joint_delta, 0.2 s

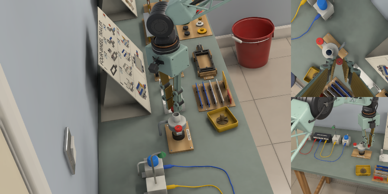R joints 18 61 58 0 61 124, 1005 -308 116, 0 0 -100, 62 -78 0, 23. Torso joints 165. Camera 1065 984 1196, 2 -78 -62, -99 8 -14

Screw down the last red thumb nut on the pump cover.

R500500500500500700477
